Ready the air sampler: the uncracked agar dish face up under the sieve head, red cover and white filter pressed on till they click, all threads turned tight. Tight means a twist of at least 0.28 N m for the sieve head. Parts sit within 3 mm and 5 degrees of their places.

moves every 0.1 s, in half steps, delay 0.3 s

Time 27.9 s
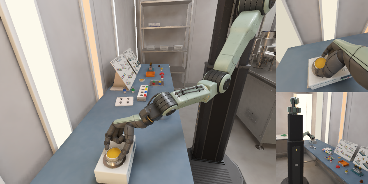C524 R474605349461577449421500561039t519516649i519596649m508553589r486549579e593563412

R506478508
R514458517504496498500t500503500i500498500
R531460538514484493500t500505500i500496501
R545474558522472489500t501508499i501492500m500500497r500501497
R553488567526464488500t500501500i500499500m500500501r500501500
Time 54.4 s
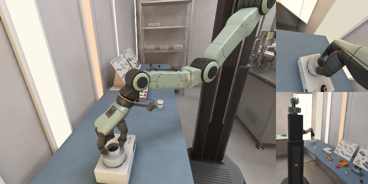C524 R474599347501600496410499456027t519525648i520587650m508554576r486551568e574548408

R508502512468560497500
R510504510470556501500
R511504509473554504500
R511504509478554505500
R511504506482552506500
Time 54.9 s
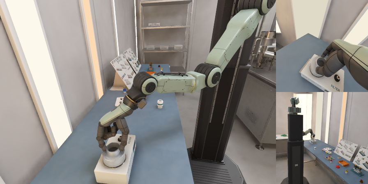C524 R474599348495593464401499512026t520526648i520588650m508554576r486551568e582556411

R512504505485552506500
R513504503488552505500
R513504500492554506500t499512498
R514504499495556506500
R513504497496556505500
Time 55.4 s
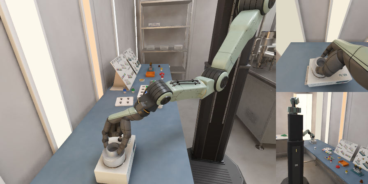C524 R474599348469585457419500559027t521525648i520588650m508554576r486551568e589559408

R513502497499550502500
R510502498501542498500
R510502498500538497500t499512498i502485497
R510502498500532497500t500505499i501493499
R510502498503524497500t501500500i500501500
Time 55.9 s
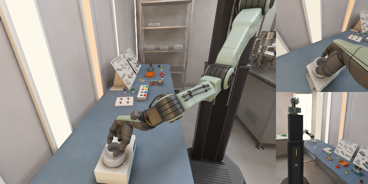C524 R474599348448581474455499589027t521525648i520587650m508554576r486551568e585549394

R508502499503512497500t500499500
R507500501500500497500
R504500501500490497500t500499500i499500500
R502502501500484500500t500498500i500501500
R500502503500474500500t499494500i500505500m500499502r500499502
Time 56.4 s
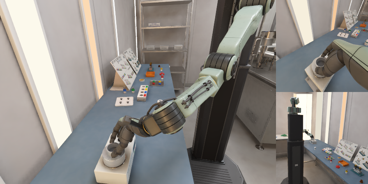C524 R475599348445582484471500596030t521523649i520590650m508554576r486551568e580539387

R499502504501464498500t499495500m500499506r500498506
R498500506500460500500t499497500i500503499m500500507r500499506
R498500506500456500500t499499500i500500499m500500507r500499507
R496500505503448497500i500499500m500500507r500499506
R493498505505446494500m500499506r500499505
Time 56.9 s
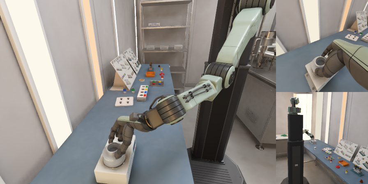C524 R475599348452582470446500584037t521518649i520595650m508553581r486550573e587553398

R492496504508446494500
R493498502509448492500
R494500501514448493500m500500501r500500501
R494498498516446493500
R494496498521446494500
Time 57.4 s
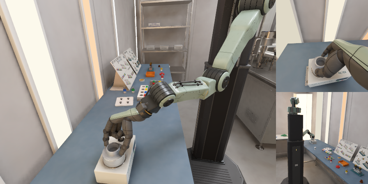C524 R475599348476587457412500548036t520518649i520594650m508553589r486549579e588560410

R494498498525446495500
R495498493528444497500
R497498495530444499500
R499498494533442504500
R501498493536438509500
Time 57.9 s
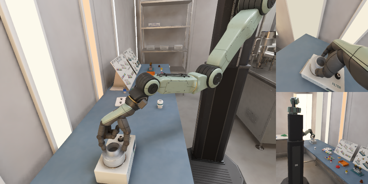C524 R474599348500596471400499497036t520518649i520594650m508553589r486549580e579554411

R502498491535436514500
R505498491533434519500
R508500494531434523500
R508500496528436526500
R508502499524438527500
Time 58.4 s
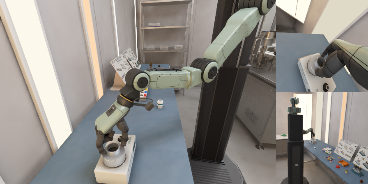C524 R475599347496600505419500441036t520518649i520594650m508553589r486549580e574547408

R508504499517440527500
R507502501512442526500
R506502505509444523500
R505502507506444521500
R505502507502444520500
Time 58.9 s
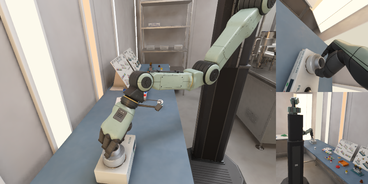C524 R475599347464592513466500406036t520518649i520594650m508553589r486549580e577552411

R502502507499446517500
R499502507498446512500
R499502507498444509500
R499502507498448506500
R496500507500454503500
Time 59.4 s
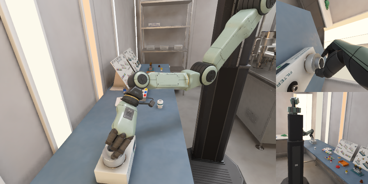C524 R476599348447584490519500402036t520518649i520594650m508553589r486549580e575553417

R498498506500458500500t500501500i500498500
R499498504498466499500t500505500i500495500
R497500503500476500500i500495500
R499500502501486498500t500505500i500495500
Rt499500500i500499500
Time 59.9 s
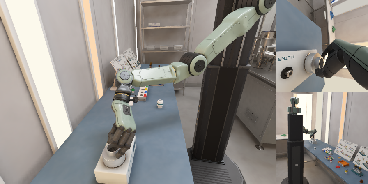C524 R476599348453582466558500419034t520519649i520592650m508553589r486549580e562539418

Rt500503499i500496499m500500499r500500499
Rt500509499i501491498m500500496r500500496
Rt501515498i502485497
Ri502487498m500500496r500500496
R501498498500504500500t501516497i502486497m500500496r500500497
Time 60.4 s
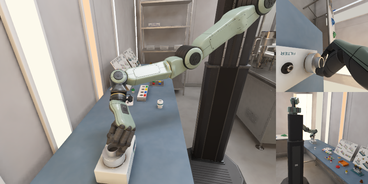C524 R475599348456582464563500422029t520522648i520587650m508553588r486549578e558534417

R501498498500512500500m500500496r500500497
R503500497500524500500m500500496r500501497
R504500495502536501500m500500496r500501497
R504500495502542501500
R502498494500548497500m500500497r500501497
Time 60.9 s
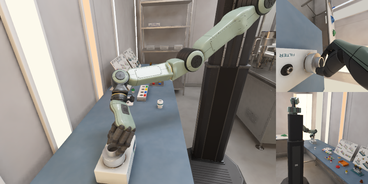C524 R475599348453582469555500417027t520523648i521586649m508553582r486549573e563540417

R502498494501554493500m500501497r500501497
R501498493502556491500
R499498494502556488500m500501498r500501498
R498496496500556484500
R497496495498556480500
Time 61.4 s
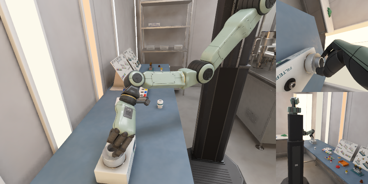C524 R475599347448585494511500401027t519523648i520586649m508554577r486551568e576553416

R495496496495556478500
R496496499492558475500
R494496501488560474500
R493498502483560473500
R493498505479562472500t504514498
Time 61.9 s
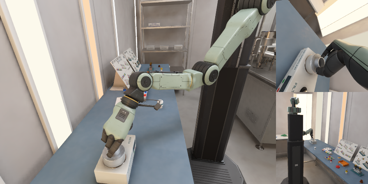C524 R475599347469594513459500409027t519524648i520587649m508554576r486551567e576551410

R494498508473564476500
R497498510471564479500
R498500512467564481500
R501500511466564485500
R503500513466562490500
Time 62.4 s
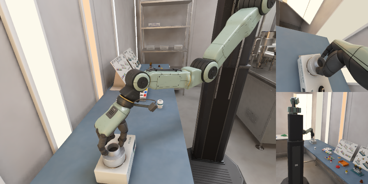C524 R474599347499600500415499448026t520525648i520588650m508554576r486551567e574548408

R504502511467560493500
R505502509474548497500
R505502507484532500500
R503502505493518499500
hold
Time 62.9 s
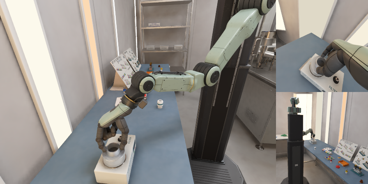C524 R474599347500595469400500500026t518526648i521589650m508554576r486551567e580555411

hold
R505500507500508500500t504514497i500479495
R505500507494514501500t505524494i502470492m500500501r500500501
R505502509492522501500t505526493i503468491
R507502511489532501500i504468491
